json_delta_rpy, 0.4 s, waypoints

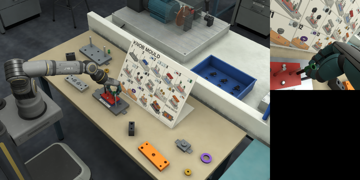R 392 -283 99, 1 -1 -100, 76 -65 1, 8, tips 13 28 104, 18 50 105, 3 47 105. Base. Camera -242 -1083 1151, 49 50 -71, 72 -70 0

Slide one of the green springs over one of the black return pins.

{"arm": {"position": {"x": 0.4, "y": -0.1, "z": -11.8}, "rotation": {"roll": -0.1, "pitch": 0.0, "yaw": 0.1}, "grip": 0.00, "thumb": {"thumb_x": 0.5, "thumb_y": 8.9, "thumb_z": -2.7}, "index": {"index_x": -0.6, "index_y": -6.0, "index_z": -2.1}, "middle": {"middle_x": 0.0, "middle_y": -3.3, "middle_z": -1.4}}}
